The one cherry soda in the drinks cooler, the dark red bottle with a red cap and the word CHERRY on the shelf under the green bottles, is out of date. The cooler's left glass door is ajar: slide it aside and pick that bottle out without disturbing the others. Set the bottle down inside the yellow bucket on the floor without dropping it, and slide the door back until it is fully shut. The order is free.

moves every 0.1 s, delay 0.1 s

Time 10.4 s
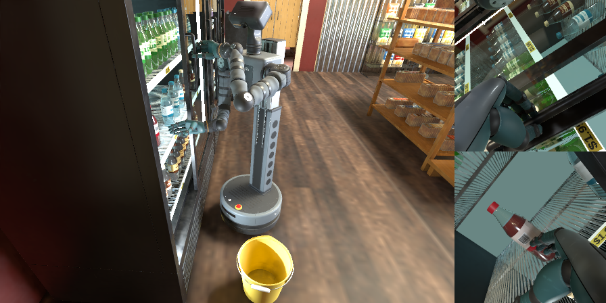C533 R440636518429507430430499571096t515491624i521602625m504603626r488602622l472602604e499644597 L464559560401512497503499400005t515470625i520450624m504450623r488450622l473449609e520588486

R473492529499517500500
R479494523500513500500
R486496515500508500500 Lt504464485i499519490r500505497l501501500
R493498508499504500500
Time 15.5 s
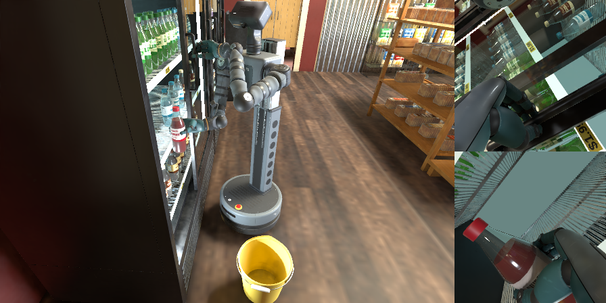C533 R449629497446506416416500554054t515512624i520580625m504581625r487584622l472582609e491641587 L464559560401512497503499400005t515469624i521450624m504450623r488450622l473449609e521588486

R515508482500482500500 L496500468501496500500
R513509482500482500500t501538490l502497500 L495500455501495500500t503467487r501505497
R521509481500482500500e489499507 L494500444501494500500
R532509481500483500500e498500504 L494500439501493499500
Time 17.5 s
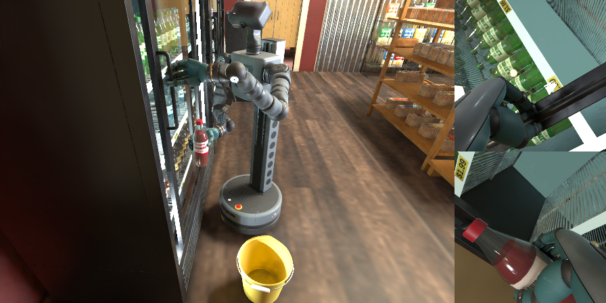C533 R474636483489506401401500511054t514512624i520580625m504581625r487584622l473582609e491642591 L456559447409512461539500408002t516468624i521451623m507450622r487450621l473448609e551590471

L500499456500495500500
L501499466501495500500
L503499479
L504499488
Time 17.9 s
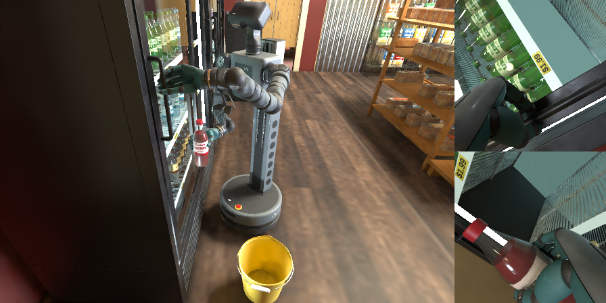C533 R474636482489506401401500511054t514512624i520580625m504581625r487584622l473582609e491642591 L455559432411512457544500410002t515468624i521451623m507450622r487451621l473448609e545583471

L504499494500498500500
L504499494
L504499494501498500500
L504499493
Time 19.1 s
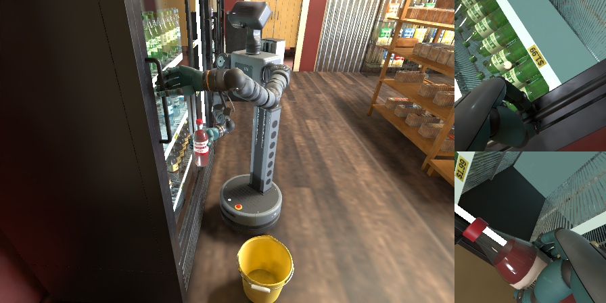C533 R474636483489506401401500511054t515512624i521580625m504581625r487584621l472582609e491642591 L454559428411512456545499411000t516465624i521451623m507450622r488451621l473446610e543580472

hold
hold
R502498499
R503498499
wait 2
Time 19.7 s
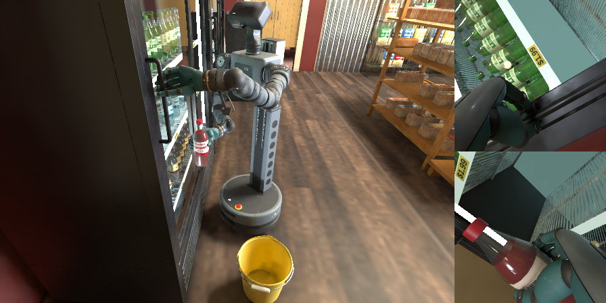C533 R474636482489506401401500511054t515512624i521580625m504581625r487584621l472582609e491642590 L454559428411513455545499411000t516465623i521451623m507451622r488451621l474446609e543580472

hold
L502500501500500500500
hold
hold
hold
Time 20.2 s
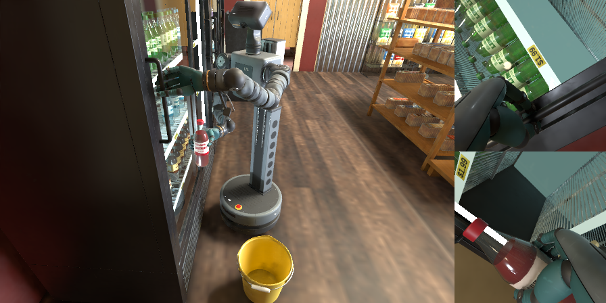C533 R474636482489506401401500511054t515512624i521580625m504581625r487584621l472582609e491642590 L454559428411512456545499410000t516465623i521451623m507451622r488452620l474447609e543580472

R500499501l502497500 L501499502500500500500
hold
hold
hold
L501499503500500500500
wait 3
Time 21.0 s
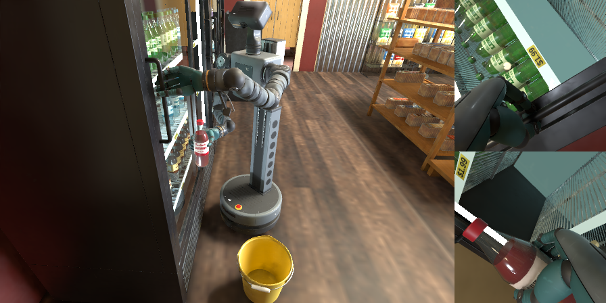C533 R474636482489506401401499511054t515512624i521580625m504581625r487584621l473582609e491642590 L454559428411512456544498410000t516465623i521452623m507452621r488452620l474447609e543580472

Lt502478492i498518490m498506497r500501500l501502499
R501498502 Lt501491498i499507497m499502499l501501500
L500499503t500501500i500499500m500499500r500499500l500499500
Li500499500m502498500r500498500
Lt500501500i500498500m501498500r500497500l499498500
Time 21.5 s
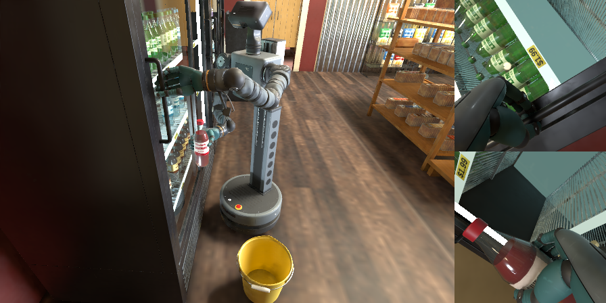C533 R475636482489506401401499511054t515512624i521580625m504581625r487584621l473582609e492642591 L454559428411512456544498410001t516467624i520450623m506451622r488452620l474446609e543580472

Lt500502500i500498500m501497500r500497500l500498500
Lt500505500i500493501m501493501r500494500l500494500
Lt500507500i500488501m500488502r500490500l498487500
Lt499504500i500488501m500490502l499488500
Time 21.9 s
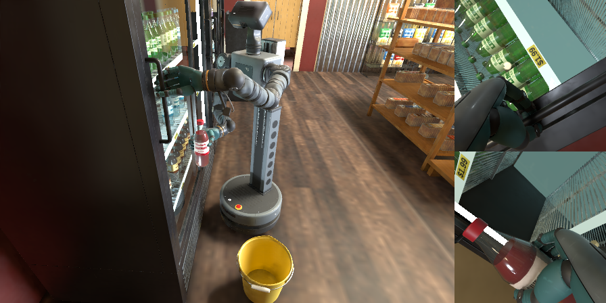C533 R475636482489506401401499511054t515512624i521580625m504581625r487584621l473582609e492642591 L454559429411512456544498410010t516471624i521445624m507446622r488447620l474442609e543580472

Lt499501500i500492501m498491502r500490501
L502500503i500495501r500492501l500497500
L510499504502498500500t500505500i500492501m498491501r500489501l500493500
L520498506503497500500t500511501i500487501m499487501r500486501l500488500
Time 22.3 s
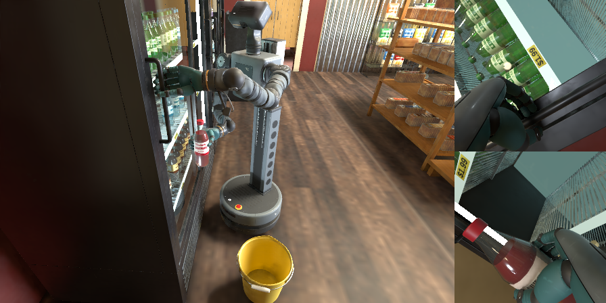C533 R474636482489506401401499511054t515512624i521580625m504581625r487584621l473582609e492642591 L454559429411513456545499411024t515473624i521435625m505435625r488435621l473431609e545581471

L523499517506496497500t500514500i500485500m499485500r500485500l500486500
L521501531509495494500
L515502538511494493500t500506500i500495500m499495500
L510504539513493492500
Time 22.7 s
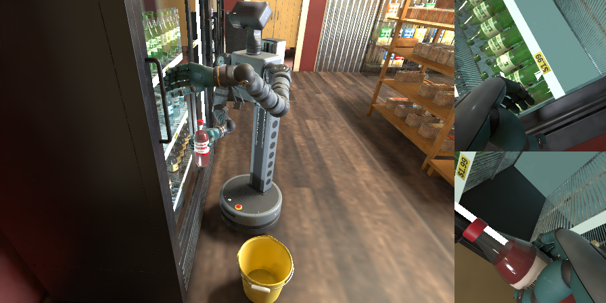C533 R475636482489506401401499511054t515512624i521580625m504581625r487584621l473582609e492642591 L464560437416523451551505414053t515487624i521419625m504419625r488419621l473417609e557588470

L506505538515492491500
L504505535515492491500
L502505533515492492500
L501506533515492492500
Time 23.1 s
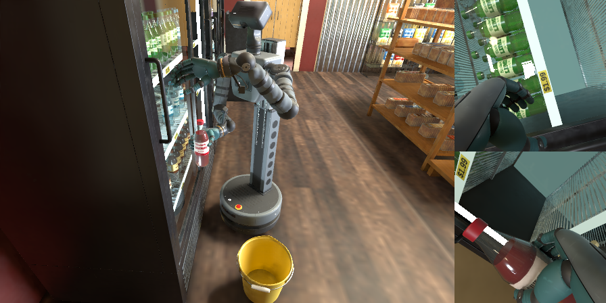C533 R474636482489506401401499511054t515512624i521580625m504581625r487584621l473582609e491642590 L466563452427544448563516424055t515489625i521418625m504418625r488418621l473416609e561587469

L501506531514492492500
L501507528514492492500
L502508526514491492500
L502509524514490492500
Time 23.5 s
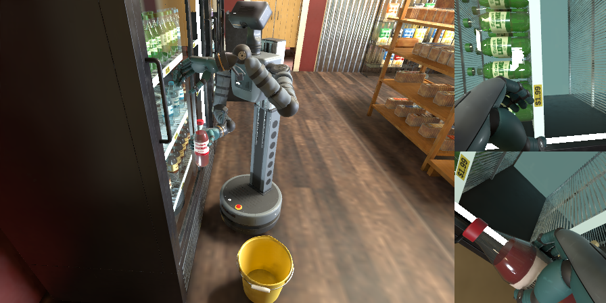C533 R475636482489506401401499511054t515512624i521580625m504581625r487584621l473582609e492642590 L467567465440563451575523437055t515489625i521418625m504418625r488418621l473416609e559585469

L502509520514490493500
L502511517514489494500
L502512513513488494500
L503512510512488494500
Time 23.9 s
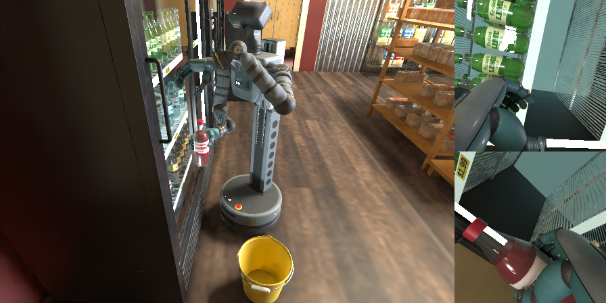C533 R475636482489506401401499511054t515512624i521580625m504581625r487584621l473582609e492642590 L468572473455578457586526456055t515489625i521418625m504418625r488418621l473416609e556583469

L503513507512488494500
L503514504511487494500
L503514502511486495500e499499500
L504515502511486495500
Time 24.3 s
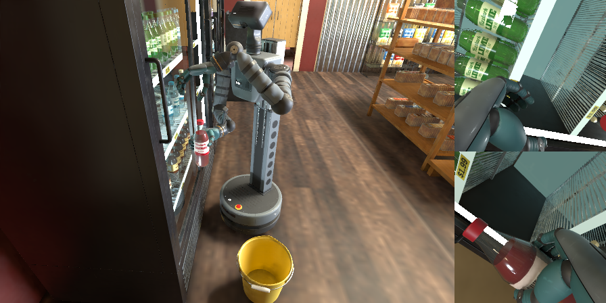C533 R475636482489506401401499511054t515512624i521580625m504581625r487584621l473582609e492642590 L470579475470588465595524478055t515489625i521418625m504418625r488418621l473416609e555583469

Ri499480497r502494500l500497501 L504514503511486495500
L503515505511487495500
L502515506511487495500
Rr501495499l501498500 L503515507511487494500
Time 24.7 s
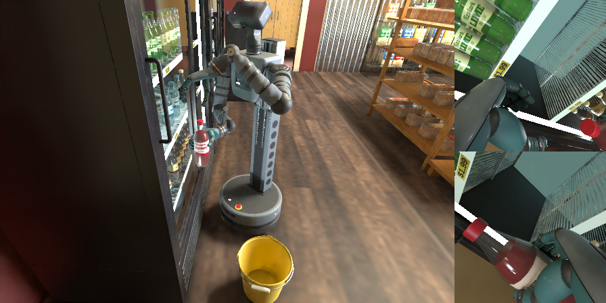C533 R475636482489506401401499511054t515512624i521580625m504581625r488584622l472582610e492641590 L472586476483595476598518503055t515489625i521418625m504418625r488418621l473416609e553584470

L503515509511487494500
L503515510511487495500
L502514511510487495500
L502512511509489495500
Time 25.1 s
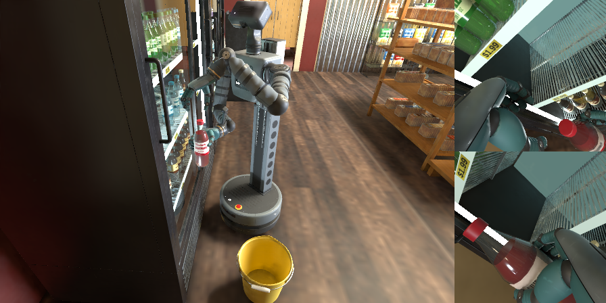C533 R475636482489506401401499511054t515512624i520580625m504581625r488584621l472582609e492641590 L474593480494599491596508525055t515489625i521418625m504418625r488418621l473416609e550585470

L502509509507492496500
L501506507505495498500
L501503505502497499500
hold
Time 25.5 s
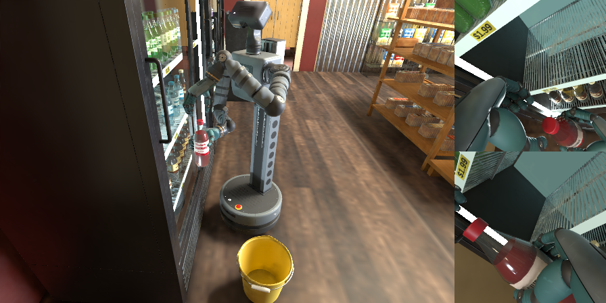C533 R475636482489506401401499511054t515512624i520580625m504581625r488584621l472582609e492641590 L474597483500600500593500536055t515489625i521418625m504418625r488418621l473416609e548586471

L500499502
Rr500495500l502497500
hold
L501507503
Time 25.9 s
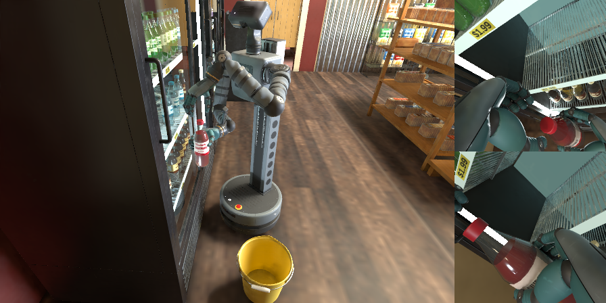C533 R475636482489506401401499511054t515512624i520580625m504581625r487584622l473582609e492641590 L474597484500600500593500537055t515489625i521418625m504418625r488418621l473416609e548586471

L502517505
L503525504
L502529503t500497500i500502500m500502500r500502500l500503500
L501527503t500495500m500501500r500504500
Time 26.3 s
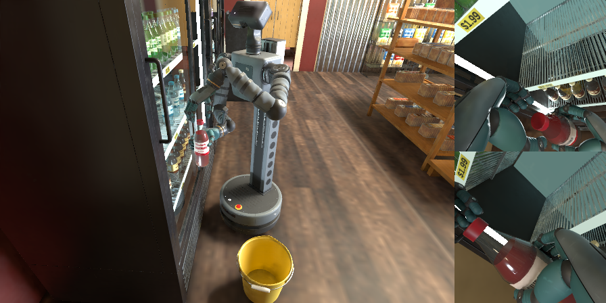C533 R475636482489506401401499511054t515512624i520580625m504581625r487584622l473582609e492641590 L475607485500600500593500536054t515488625i521419625m504419625r488418621l473417609e552592471

L500521502t501485498i500507499m500503499
L500512502t500498500i500503500m500502500
Li500501500m500502500
L500499501500500500500t499506501
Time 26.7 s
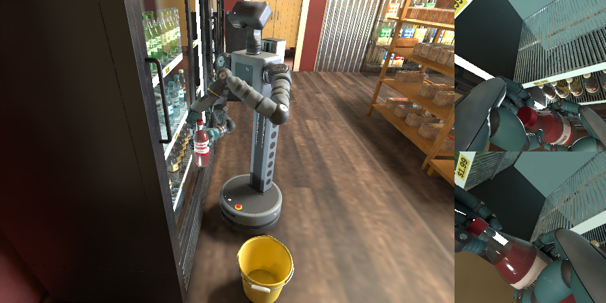C533 R475636482489506401401500511054t515512624i520580625m504581625r487584622l473582609e492641590 L475614485500600500593500536045t515482624i521423625m504422625r488422621l473419609e554595472

L500499501t500499500i500502500m500501500r500501500l500503500
Lt500492500i500507500m500506500r500507500l500508500
Lt500488500i500512500m500512500r500512500l500513500
Lt500488500i500512500m500512500r500512500l500513500
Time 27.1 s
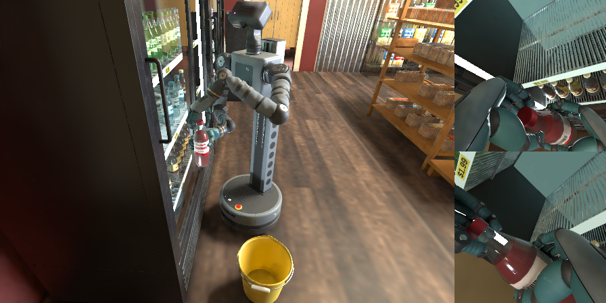C533 R475636482489506401401499511054t515512624i520580625m504581625r487584622l473582609e492641590 L475614485500600500593500536037t515479625i521427626m504427625r488428621l473427609e554595472

Lt500496499i500503499m500502500r500505500l500506500
Lt502481495i500508498m501501499l500499500
Lt503467488i499514495m501505497
Lt504462485i499520494m501509496
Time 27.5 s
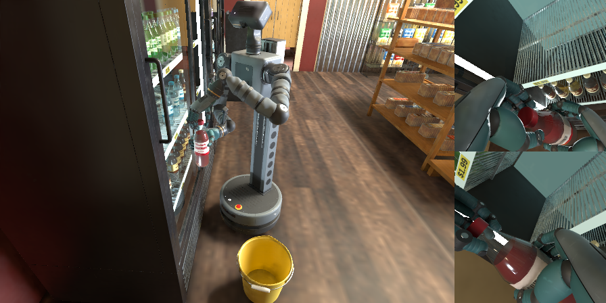C533 R474636482489506401401500511054t515512624i520580625m504581625r487584622l473582609e492641590 L475613485500600500593500536035t515477624i521427626m504427626r488433621l473431609e553595472

Lt503465486m500511496
Li499525493m500514496r500501500l500502500
Lt504467487
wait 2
R500499502t501524496i500488499m500493499r500497500l501498500
R500499502499500500500t500504500i500498500m500499500r500499500l500499500
Rt500499500i500501500m500501500r500501500l500501500
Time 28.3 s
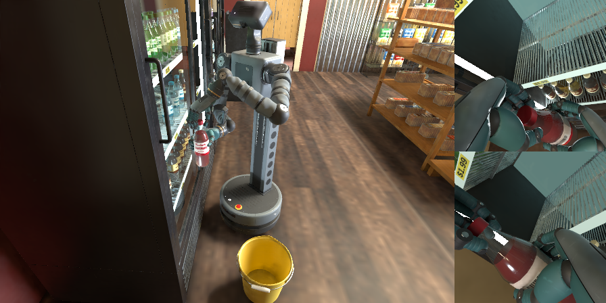C533 R474636482489506401401500511055t515511624i520581625m503581625r487584622l473581609e492641591 L475613485500600500593500536034t515475624i520426626m503427626r488434621l473433609e554595472

R500499501t500499500i500501500m500502500r500502500
Rt501499500i500502500m500502500r500503500l501501500
Rt501498500i500503500m500503500r500503500l501501500
Rt501493500i500507500m500507500r500507500l500508500
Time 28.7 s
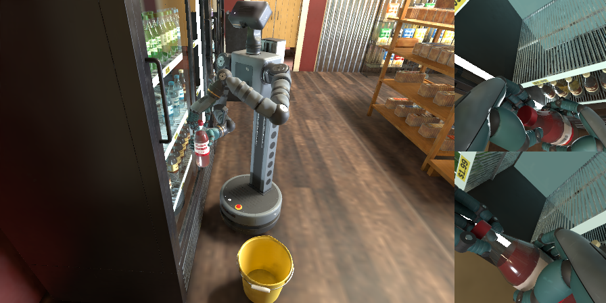C533 R474635482489505401401500511059t515509624i520583625m503583625r487586622l473583609e491641590 L475614485500600500593500536034t515475624i520426626m503427626r488434621l473433609e554596472

Rt500490500i501512500m501512500r500512500l500512498
Rt500489500i501512500m501512500r500512500l500511497
Rt500494500i501507500m501507500r500506500l500506497
Rm500502500r501500500
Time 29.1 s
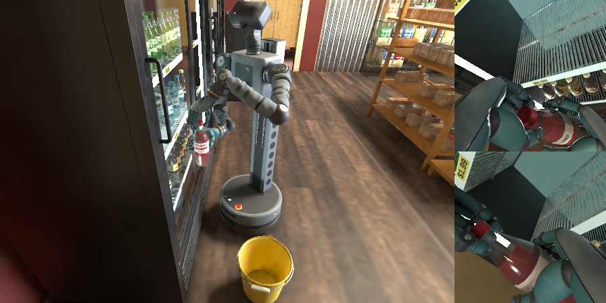C533 R474635482489506401401500511083t515498624i521596626m504596625r487598622l473595607e492641590 L475614485500600500593500536033t515475624i520426626m503427626r488434621l473433609e554596472

hold
R500500502t500496500i500504500m500504500r500502500l499506497 L500497498
R500500504l499506497 L500498491
R501499506m500503500l499506497 L500501481500499500500t502466487i500524493
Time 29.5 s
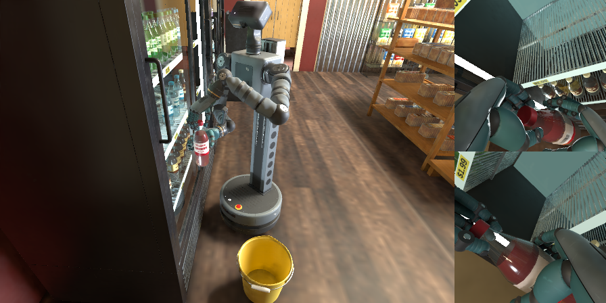C533 R474636482489506401401500511090t515494624i521599626m504599625r488599622l473595607e491642591 L475614484500600500593500536033t515475624i520426626m503428626r488434621l473433609e554595472

R501499507 L503507472500497500500
R501499507 L507514467500495500500
R501499507 L512524466500493500500
R501499506 L517531469499491500500
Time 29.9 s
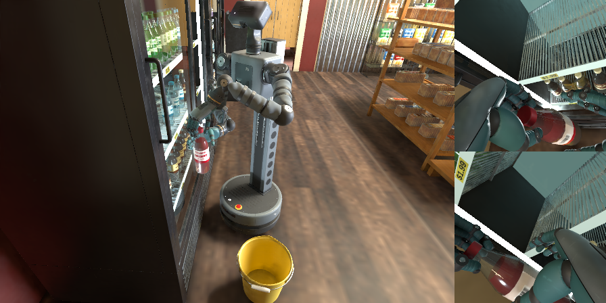C533 R475636485489506401401500511093t515493624i521600626m504600625r487600622l473597606e491642593 L477620470500600501591499542033t514475624i521427626m503427626r488434621l473433609e562597472

R501499505 L522536476499489500500
R501499505500500500500 L524538483500488501500
R500499504 L525540488500488500500
L526540490499488500500
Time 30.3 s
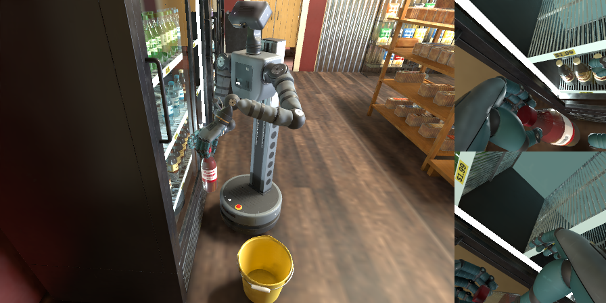C533 R475636486489506401401500511093t515493624i521600626m504600625r487600622l473597606e491642595 L487637460500600501583500556033t514475624i521427626m503427626r488434621l473433609e575602474

R500499502 L526540491499488500500
L527540491500488500500t505466487m501513495e521503506
R500499502 L528540492500488500500
R500499502 L528539492500488500500
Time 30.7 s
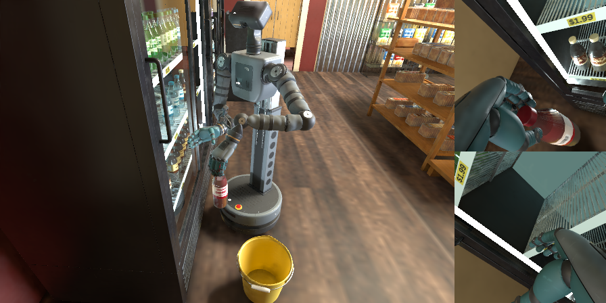C533 R475635487489506401401500511093t515493624i521600626m504600625r487600622l473597606e491643595 L499656455500600500571500570033t514475624i521427626m503428626r488434621l473433609e585604477

L529539493500488500500
R500500502 L530539494500489499500
L531539494499489499500
R500500502 L532538495499488500500
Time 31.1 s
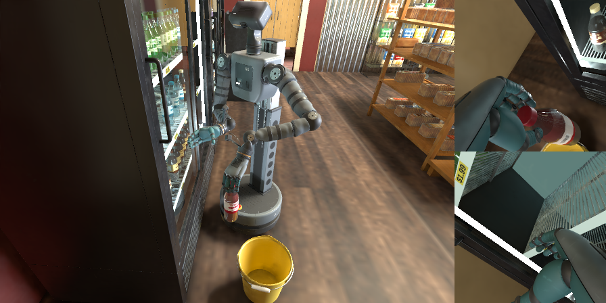C533 R475635487489506401401500511093t515493624i521600626m504600625r487600622l473597606e491643595 L512675452500600501558499582033t514475624i521427626m503428625r488434621l473433609e591608482

L532537496500488500500
L532536496500489500500
L532537496500489500500
L532538496500489500500
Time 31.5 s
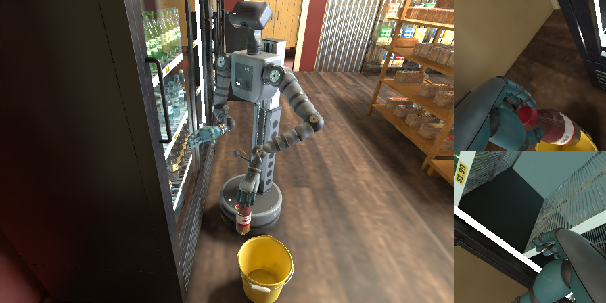C533 R475635487489506401401500511093t515493624i521600626m504600625r487600622l473597606e491643595 L526693449500600500542500591033t515475624i521427626m503428625r488434621l473433609e594612487

L532537496499489500500
L532537495499490500500e497515511
L531538495500490499500
L529536495500490499500
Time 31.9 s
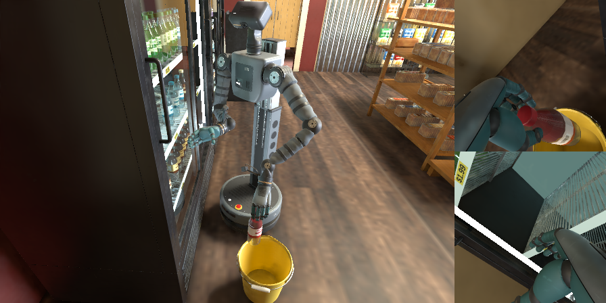C533 R475635487489506401401500511093t515493624i521600626m504600625r487600622l473597606e491642595 L540711447500600501527500596033t515475624i521427626m503428625r488434621l473433609e593620492

L526530496499491500500
L522524497499493500500
L515517498499495500500
L509509499499497500500
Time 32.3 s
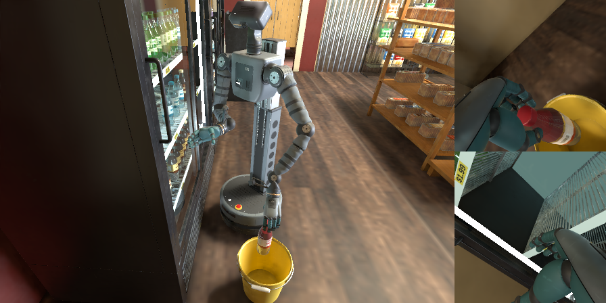C533 R475636487489506401401500511093t515493624i521600626m504600625r487600622l473597606e491642595 L551725445500600501515499599033t515475624i522427626m503428625r488434621l473433609e589627498

hold
hold
hold
hold
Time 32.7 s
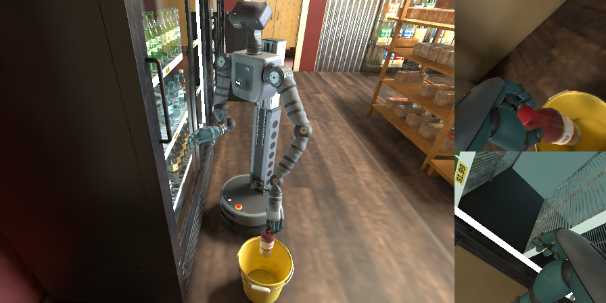C533 R475636487489506401401500511093t515493624i521600626m504600625r487600622l473597606e491642595 L552727445500600500514500599033t515475624i522427626m503428625r488434621l473433609e589628498

hold
hold
R500499503 L500496500t505466488
R499499503
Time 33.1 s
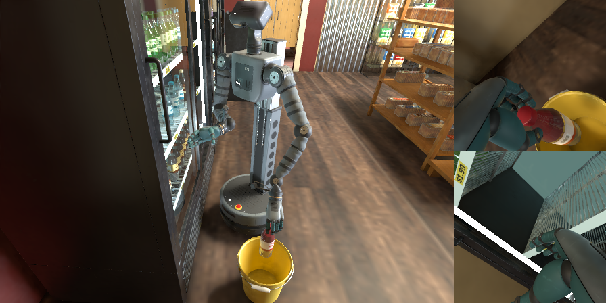C533 R475635487489506401401500511093t515493624i521600626m504600625r487600622l473597606e491643595 L552726445500600500514500599033t515475624i522427626m503428625r488434621l473433609e589627498

L500496500
hold
hold
hold
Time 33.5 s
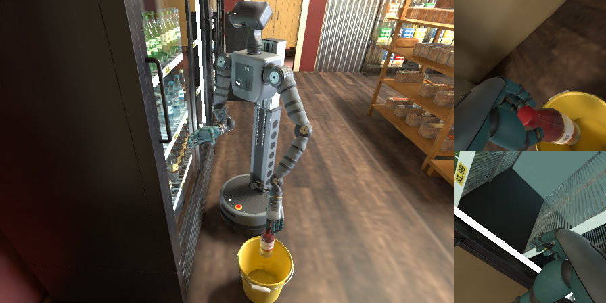C533 R475635487489506401401500511093t515493624i521600626m504600625r487600622l473597606e491643596 L552726445500600500514500599033t515475624i522427626m503428625r488434621l473433609e589627498

R500500502 L500499501
R500503502e499504498 L500502501e499503497
R500508501e499509498 L500506501e500507497
R500512501e499513498 L500510500e501512498
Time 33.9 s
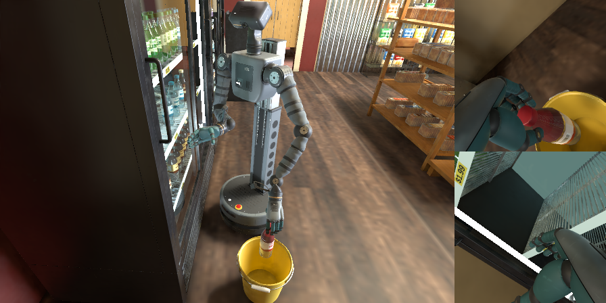C533 R475637487489506401401500511093t515493624i521600626m504600625r487600622l473597606e491644596 L552728445500600500514500599033t516475625i522427626m503428625r488434621l473433609e589629498

R501515501e500517498 L500514501e500516499
R500519501e500519499 L500517501e500519499
R500523501e501520499 L501521501e497522500
R500525502e501520500 L500523500e495523501
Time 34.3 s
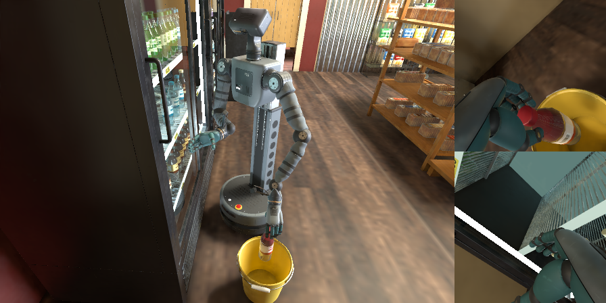C533 R475645487489506401401500511093t515493624i521600626m504600625r487600622l473597606e491653596 L552736445500600500514500599033t516475625i522427626m503428625r488434621l473433609e588638498

R500523502e501520499 L500521501e497522501
R500520501e500520499 L500518501e500520500
R500519501e500520498 L500517501e501519499
R500519501e500520499 L500517501e500520499
